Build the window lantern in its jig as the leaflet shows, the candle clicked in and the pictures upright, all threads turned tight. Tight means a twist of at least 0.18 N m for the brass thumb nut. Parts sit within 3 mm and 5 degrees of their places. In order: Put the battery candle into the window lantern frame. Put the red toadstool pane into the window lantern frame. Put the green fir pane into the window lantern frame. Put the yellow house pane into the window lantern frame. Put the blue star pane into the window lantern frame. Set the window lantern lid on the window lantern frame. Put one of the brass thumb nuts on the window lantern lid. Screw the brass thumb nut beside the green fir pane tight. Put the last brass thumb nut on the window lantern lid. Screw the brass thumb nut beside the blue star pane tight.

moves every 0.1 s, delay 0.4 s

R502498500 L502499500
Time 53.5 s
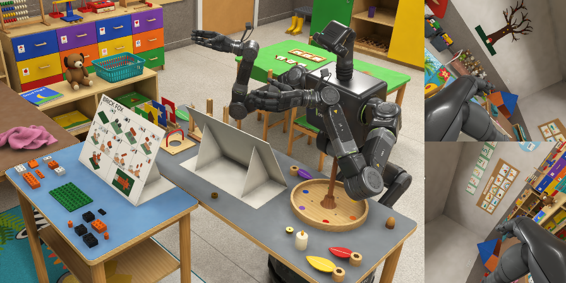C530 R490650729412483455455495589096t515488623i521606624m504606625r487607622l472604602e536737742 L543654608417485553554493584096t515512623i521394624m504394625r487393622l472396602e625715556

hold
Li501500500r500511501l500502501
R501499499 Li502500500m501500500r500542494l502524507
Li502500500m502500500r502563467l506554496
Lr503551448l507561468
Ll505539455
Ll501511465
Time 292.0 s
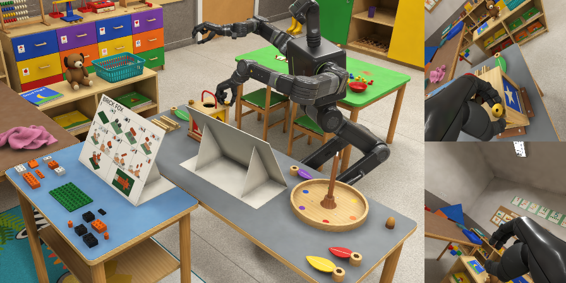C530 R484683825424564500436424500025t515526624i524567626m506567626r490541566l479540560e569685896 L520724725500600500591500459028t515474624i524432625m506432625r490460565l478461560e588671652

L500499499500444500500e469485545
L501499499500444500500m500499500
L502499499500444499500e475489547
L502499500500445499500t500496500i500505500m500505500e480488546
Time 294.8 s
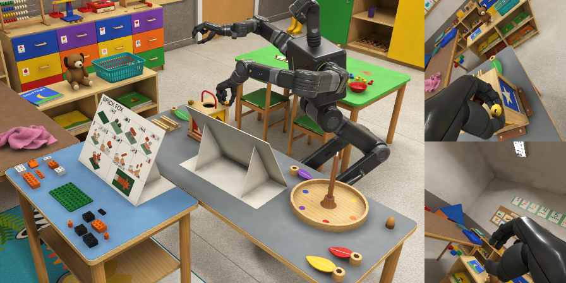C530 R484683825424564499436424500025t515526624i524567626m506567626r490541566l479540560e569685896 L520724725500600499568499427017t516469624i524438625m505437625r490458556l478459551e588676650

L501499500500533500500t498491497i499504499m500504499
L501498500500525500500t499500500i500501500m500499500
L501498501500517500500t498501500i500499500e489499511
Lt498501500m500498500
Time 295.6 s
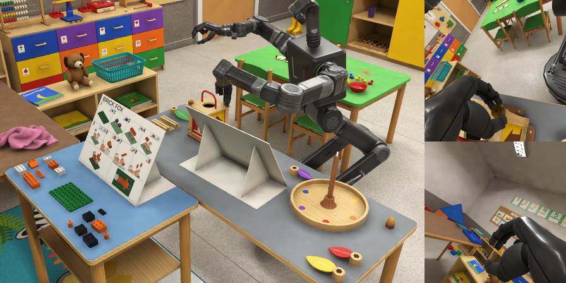C530 R484683825424564500436424500025t515526624i524567626m506567626r490541566l479540560e569685896 L520724725499600500488500401021t518472624i524436625m505436625r490457556l478459551e577687659

L501499499500486500500
L501499499500473500500
L502499499500462500500t499501500i500499499m500499500r500501502l500501502
L502499499500456500500i500498500l501502503e524483482
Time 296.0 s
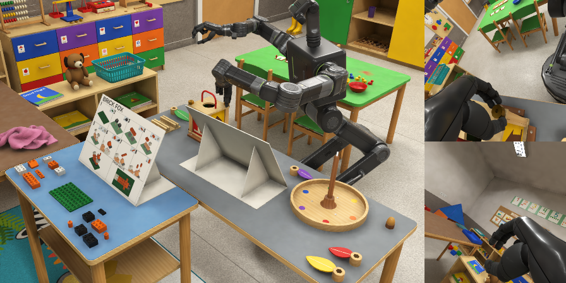C530 R484683825424564500436424500025t515526624i524567626m506567626r490541566l479540560e569685896 L520724725500600500490500400025t517473624i524434625m505433625r490457556l478459551e577686658

L502499500501455500500t499501501m501499500r500502506l500502505
L501499500501455500500r500501504l500501503
L501499500501457500500i500499500l500500502
L501499500500457500500r500500502l501500502e503476503
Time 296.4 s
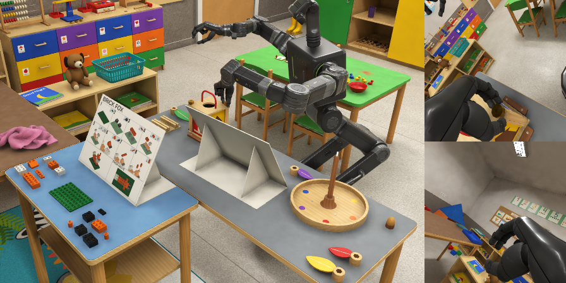C530 R484683824423564500436423500025t515526624i524567626m506567626r490541566l479540560e569685896 L520724725500600499539499408026t516474624i524433625m505432625r490458557l478460553e585683651

L501499500500456500500
L501499500500459500500r500500502
L500498500500466500500r500500502l500500502
L500498500500476500500t500495500i500504500m500503500r500501503l500500502
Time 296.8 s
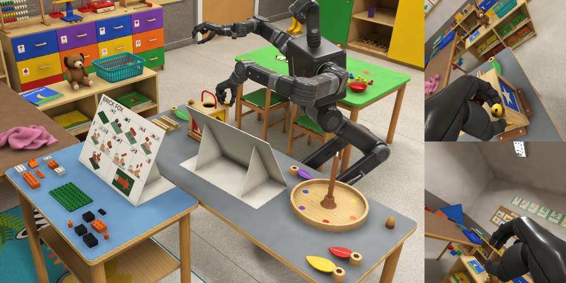C530 R484683825424564500436424500025t515526624i524567626m506567626r490541566l479540560e569685896 L520724725500600500586500449028t515475624i524432625m506432625r490459562l478461556e589673650

L501499499500488500500m500504501
Lt500495500i500504500
Lt500501500i500504500m500504500
Lt500501500i500504500m500504500
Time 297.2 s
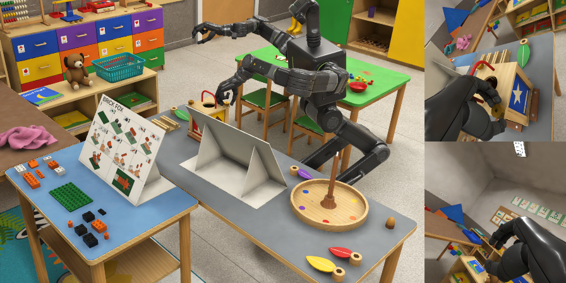C530 R484683825424564500436424500025t515526624i524567626m506567626r490541566l479540560e569685896 L520724725500600500600500495027t515474624i524432625m506433625r490460565l479461559e585668655

Lt500493498i499502499m500503498
Lt501483495i499506498m500506497r500499498l500500498
Lt502476492i498509496m500509495r500500497l501500497
L501498500500504501500t502479493i499509497r500500497e503497498
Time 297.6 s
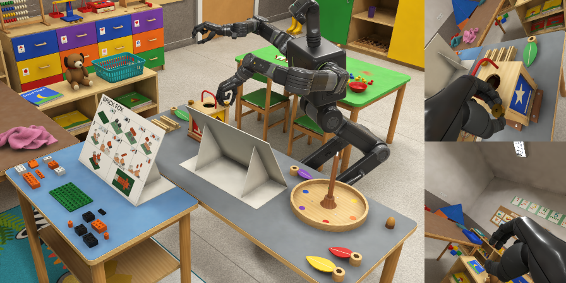C530 R484683825424564500436424500025t515526624i524567626m506567626r490541566l479540560e569685896 L520724725500600500600500499021t515473625i524436626m506437626r490460566l479461559e584668656

L501498500501513500500t502486496i499507498m499507498r500500497l501499497
L501498499500522500500m499506498r500500497
L500498498500528500500r500500497l500500498
L501499499500531500500t499484495i499508497r500500497l500500498
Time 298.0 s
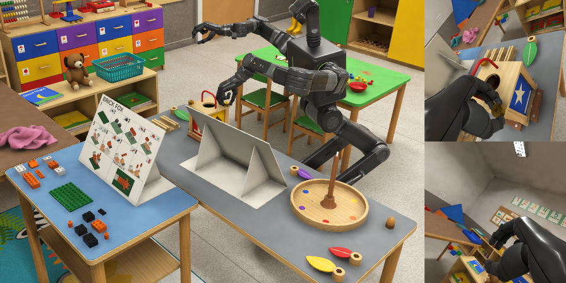C530 R484683825424564500436424500025t515526624i524567626m506567626r490541566l479540560e569685896 L520725725500600500600500496017t515469624i523437625m507438624r490460563l479461557e585668655

L501499499501533500500t497482494i499510497m500505498l500500498
L500499499501534501500t495481493i499512496m500506497r500499497l500499498e504512494
L500498499500533501500t494480493i498512496l500499498
L500498499500531501500
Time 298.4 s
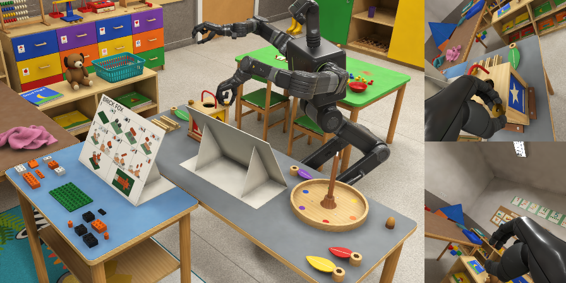C530 R484683824423564500436423500025t515526624i524567626m506567626r490541566l479540560e569685896 L520724725501600500592499461016t519469624i524436625m505440624r491460560l479460554e588672651

L500499500500525500500t493481493r499499499l500499499
L500499500500517500500
L501499500500509501500t490481493m501505498r499498499
L501499500
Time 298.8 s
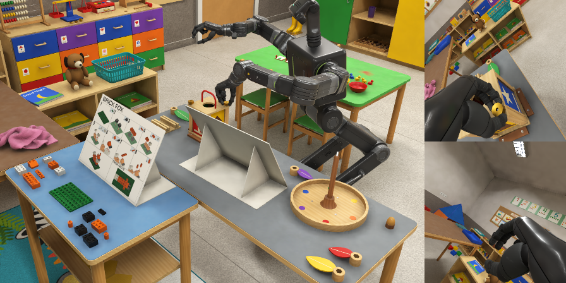C530 R484683825424564500436424500025t515526624i524567626m506567626r490541566l479540560e569685896 L519724724500600500564500423015t521468624i524436625m505441624r491459557l479459552e588677650

L501499500500501500500
Lt488481493
hold
L501499500500500500500t493489497i499508498m501503499
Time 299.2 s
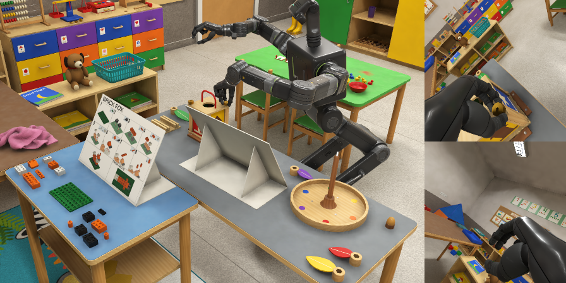C530 R484683824424564500436424500025t515526624i524567626m506567626r490541566l479540560e569685896 L519724724500600501552501415015t521468624i523436625m505441624r490458556l478458551e587680650

L501499500500497500500t499498500i500501500m500501500
L501499500500496500500t501500500i500499500m500499500
Lt500501500i500498500m500498500
L501498500500499501500t499501499i500498500m500497500
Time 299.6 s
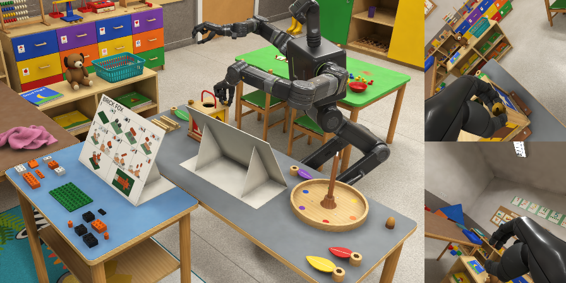C530 R484683824424564500436424500025t515526624i524567626m506567626r490541566l479540560e569685896 L519724724500600501552500415015t521469624i523436625m505441624r490457556l478458551e587680650

Lt499501499i500497500m500497500
L501497499t499502499m500496500
Li499500500
Li500501500
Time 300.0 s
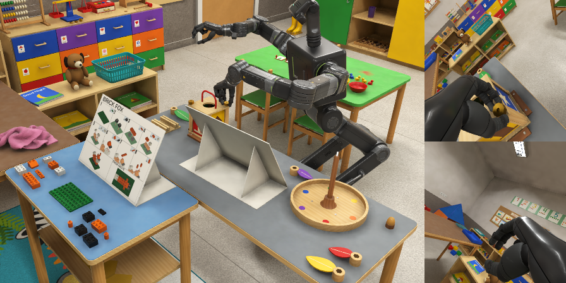C530 R484683825424564500436424500025t515526624i524567626m506567626r490541566l479540560e569685896 L519724725500600501556500417020t522472624i524433625m505439624r490457556l478458551e587679650

Lt499501500m500497500r500501502l500501501
Lt496501501i500499500m500497501r500501504
L502499500500497500500t495501501i500499500m501497501l501502505
L502500500500489500500r500501506l501501504
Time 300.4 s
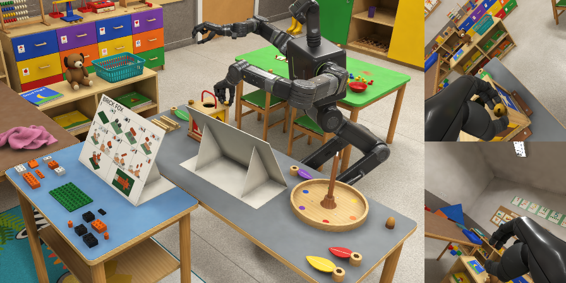C530 R484683825424564500436424500025t515526624i524567626m506567626r490541566l479540560e569685896 L519724725500600501556501417025t521473623i523432625m505435624r490457556l478458551e587679650

L502500500500480500500t497500500
L503499500500470500500m500499500r500501505l501501503e505481501
L503499500500463500500m500499500r500500502
L502499500500460500500r500500502l500501502
L502500501500462500500l500500501
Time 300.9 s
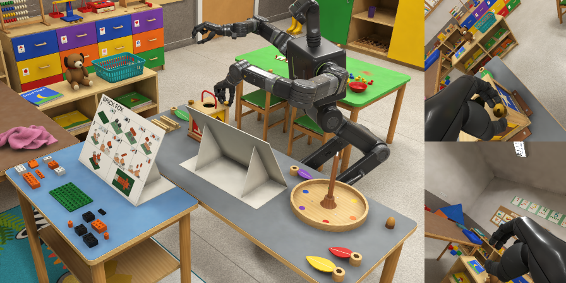C530 R484683825424564500436424500025t515526624i524567626m506567626r490541566l479540560e569685896 L519724725500600500565500424028t517475624i523431625m506432625r490459562l479460556e589677650

L501499501500467500500l500500501e490485512
L501499500500477500500t500496500i500504500m500504500l500499501
L502499500500489500500t500495500
L502500499i500505500m500505500
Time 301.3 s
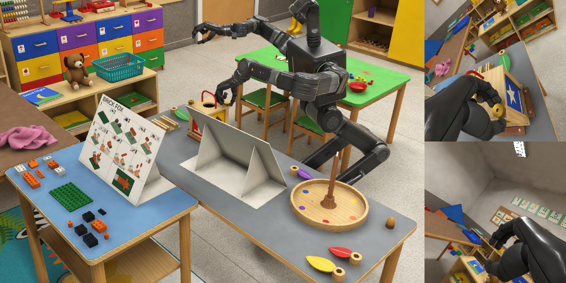C530 R484683825423564500436423500025t515526624i524567626m506567626r490541566l479540560e569685896 L520724725500600500594500466028t515474624i524431625m506431625r490460565l479462558e588669652

Lt500501500i500505500m500505500
Lt500499500i500501500m500501500
Lt501489497i499504498m500504498r500500498l501500499
Lt501480493i499507497m500507496r500500497l501500497
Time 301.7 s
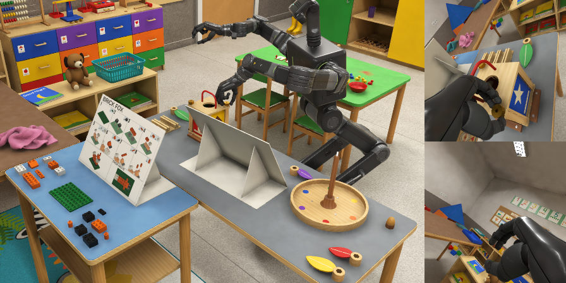C530 R484683825424564500436424500025t515526624i524567626m506567626r490541566l479540560e569685896 L520724725500600500600500493022t515471624i524435625m506435625r490460566l478461559e586666655

Lt502477492i499509497m500509496
L501498499500503501500i499509497r500500497l501500497
L501498499500510501500i498510497m499510496r500500497
L500498499500518500500t501479493l500500498
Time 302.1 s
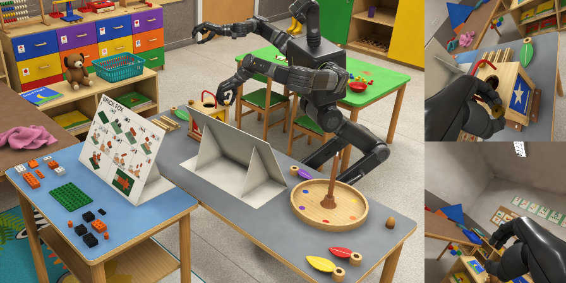C530 R484683825424564500436424500025t515526624i524567626m506567626r490541566l479540560e569685896 L520725725500600500600500493018t516470624i524437625m506436625r490460564l479461558e586666655

L500498498501528500500r500500497l500500498
L500499498501535500500e509511490
L499499498500537500500t497479493m501508497r500499497l500499498
L499498499500535501500t494480492m501506497l500499498
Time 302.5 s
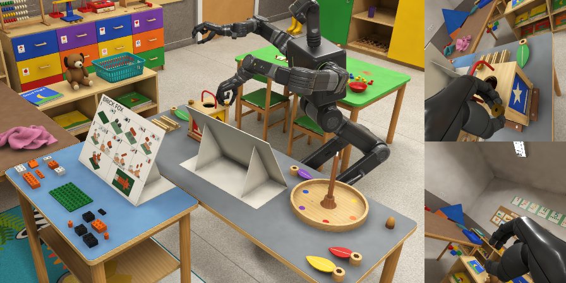C530 R484683825424564500436424500025t515526624i524567626m506567626r490541566l479540560e569685896 L520725725500600500598500479017t517469624i523437625m505437625r490460561l479461555e587668653

L499498500500528501500t491480492i499512496m501505498r500499498
L500499500500519501500
L501499500500510500500t492480493i499514496m500502499r500499499l500499499
L502499500500504500500
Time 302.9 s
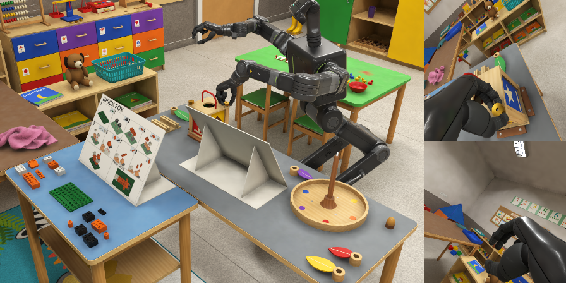C530 R484683824424564500436424500025t515526624i524567626m506567626r490541566l479540560e569685896 L519724724500600500576500435015t520468624i523435625m506441624r490459558l479460552e590674650

hold
Lt492480492r499499499
L501499500500502500500
L501499500500506500500t491480492i499515495
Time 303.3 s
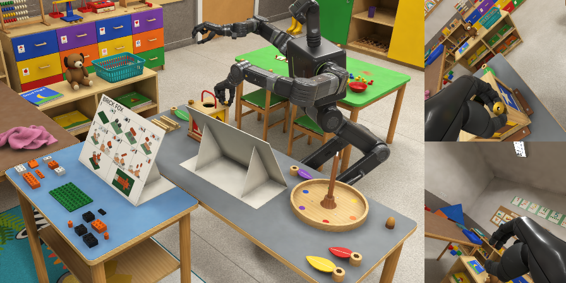C530 R484683824424564500436424500025t515526624i524567626m506567626r490541566l479540560e569685896 L519724724500600500563500423015t520468624i523434626m506441623r490458557l478459551e589677650

L501499500500510500500
L501499501500512500500
L501499501500510500500
L501499500500506500500t491481492
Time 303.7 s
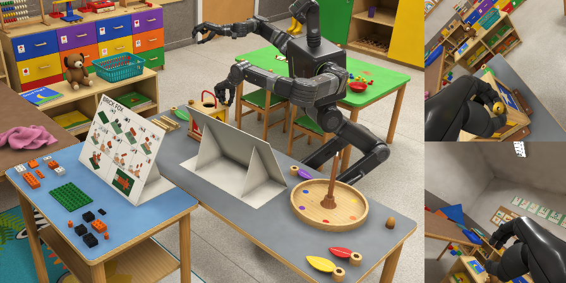C530 R484683824424564500436424500025t515526624i524567626m506567626r490541566l479540560e569685896 L519724724500600500561500421015t519468624i523434626m506441624r490457556l478459551e588677650

hold
hold
L501499500500498500500t494484495i498512497m501501500
L501499500500495500500t498493498i499505499m500501500
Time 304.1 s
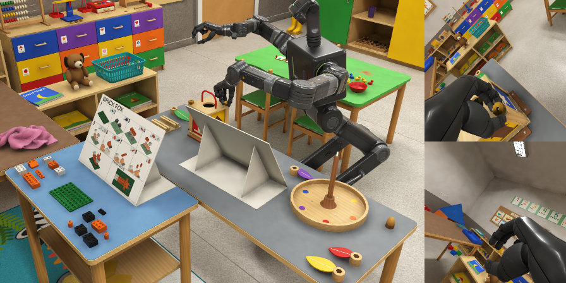C530 R484683824424564500436424500025t515526624i524567626m506567626r490541566l479540560e569685896 L519724724500600500551500414015t518468624i524434625m506441623r490457556l478459551e587680650

Lt509503501i500499500m500499500
Lt508504501i500498500m499498500
L502498500t507504501i500498500m500497500
L501497500t504503500i500498500m500497500e501495500
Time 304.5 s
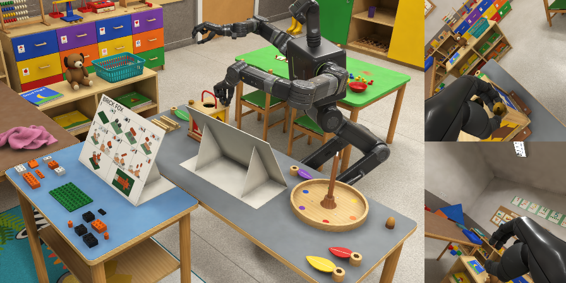C530 R484683825424564500436424500025t515526624i524567626m506567626r490541566l479540560e569685896 L519725724500600500553500415013t510466623i524434626m506442623r490457556l478459551e587679650

Lt502503500i500497500m500496500e500495501
L501498499t501502500i500498500
Li499500500
Lt499501500i500501500m500497501r500501502l500501501
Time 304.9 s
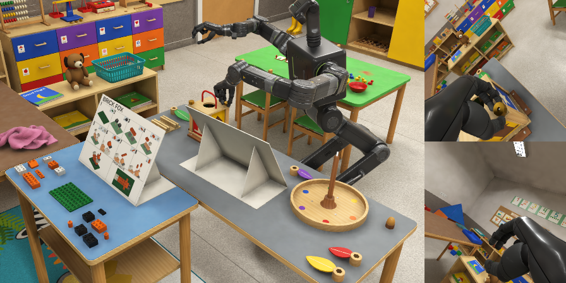C530 R484683825424564500436424500025t515526624i524567626m506567626r490541566l479540560e569685896 L519724724500600500554500416021t517472624i524432626m506439623r490457556l478459551e587678650

Lt498501500m500496501r501503503l501503503
Lt498502501r500502506l501502505
Lm501497501r500501504
Li499500500r500500503l500500502
L501499499t499500500r500500502l500500502
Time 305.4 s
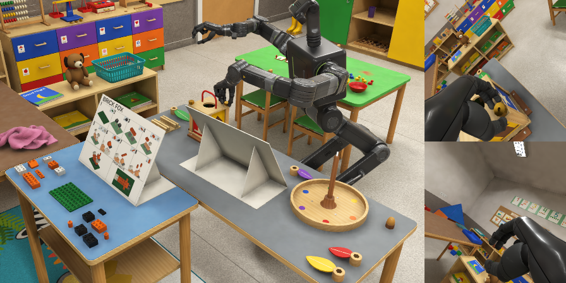C530 R484683825424564500436424500025t515526624i524567626m506567626r490541566l479540560e569685896 L519724724500600500554500416026t517474624i524431626m506435624r490458557l478459552e587678650

Lr500500502l500500503
Lr500500502l501500503
Lr500500502l501500503
L501499499500495500500i500501500l501499503
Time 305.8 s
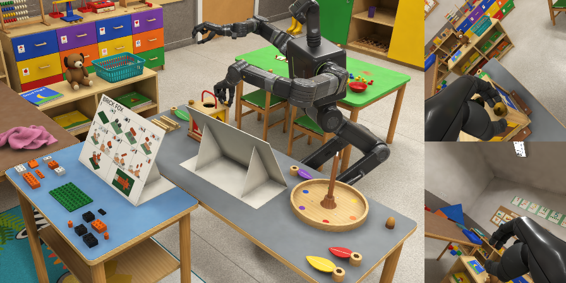C530 R484683825424564500436424500025t515526624i524567626m506567626r490541566l479540560e569685896 L519724724500600500554500416029t516475625i524431626m507431625r490460563l478461557e588678650

L502500500500487500500
L502500500500477500500l500499502
L502500500500467500500
L502500500500462500500l499500500
L503500501500460500500
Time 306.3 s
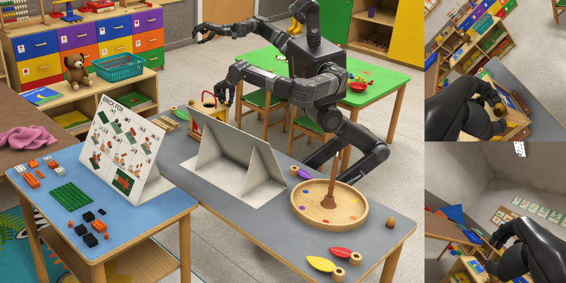C530 R484683825424564500436424500025t515526624i524567626m506567626r490541566l479540560e569685896 L519724724500600500561500421029t515475625i523431626m507431625r490460565l479461560e588676650

L502499501501462500500r500500501l500500499e492481513
L502499501501469500500
L502499501500479500500t500494500i500506500m500505500
L502500500500490500500l500501499
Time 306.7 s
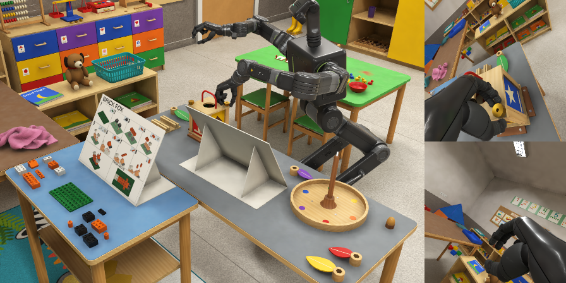C530 R484683824424564500436424500025t515526624i524567626m506567626r490541566l479540560e569685896 L520725724500600500592500461029t515475625i523432626m507431625r490460565l478460561e589669651

Li500506500m500505500
Lt500500499i500502500m500502500
L501499499500500500500t500492498i499505499m500503499r500500499
Lt501484495i499509497m499507497r500500497l501499498
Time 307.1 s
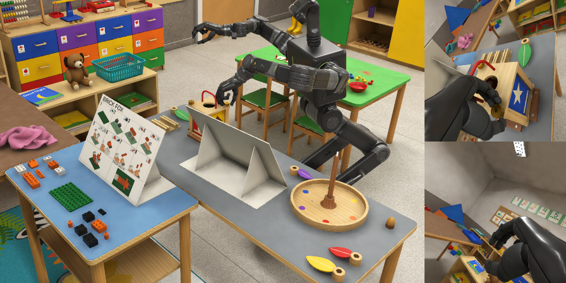C530 R484683825424564500436424500025t515526624i524567626m506567626r490541566l479540560e569685896 L520725725500600500600500492021t515471625i524436626m507434625r490460566l479461560e586665655

Lt502477492i498512495m499510495l501499497
Li498511496r500500497
L501499499500504500500t502478492i498511496m500510496r500500497l501500498
L501499499500511500500r500500497l500500498
L501499499500520500500r500500497l500500498
L501499498500529500500
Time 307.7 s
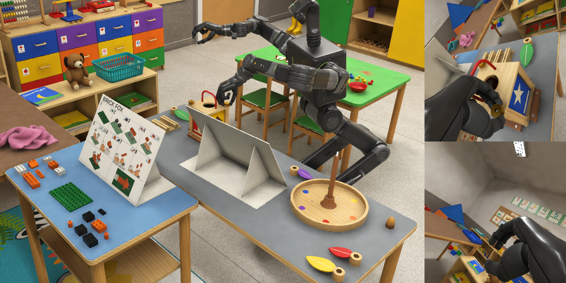C530 R484683825424564500436424500025t515526624i524567626m506567626r490541566l479540560e569685896 L520725725500600500600500493017t515469624i524438625m506437624r490460563l479460557e586665655

L501499498500536500500t499479493r500499497l500499498
L500499499500538500500e504515492
L500499499501536500500t493479493i499513496m500507497r500499498l500499498
L500499499501529501500
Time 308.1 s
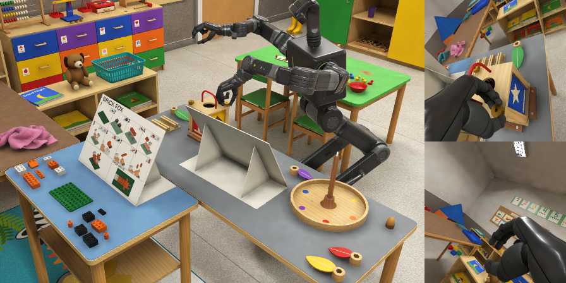C530 R484683825424564500436424500025t515526624i524567626m506567626r490541566l479540560e569685896 L520725725500600500594500467016t519469624i523437625m506437624r490460560l479460554e589668652

L501499500500520501500t487480492i499514495m500504498r500499498l500499498
hold
L500499499t485481492i497512496m500506498r499499499
hold
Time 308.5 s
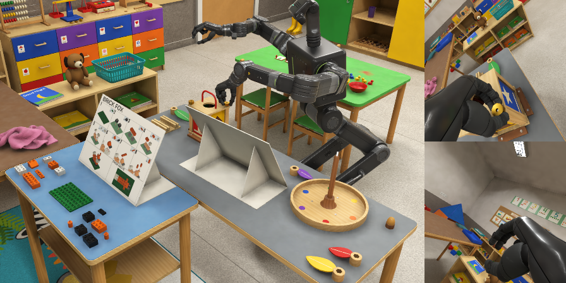C530 R484683825424564500436424500025t515526624i524567626m506567626r490541566l479540560e569685896 L520725724500600501568500426014t525467624i524437625m506440624r490459558l478459552e589675649

Lt484481493m501506498r499498500
Lt490486496i499508498m501504499r500499500
L500499499t497496499i500502499m500502499r501500500
Lt501500500i500499500m500500499r500501500
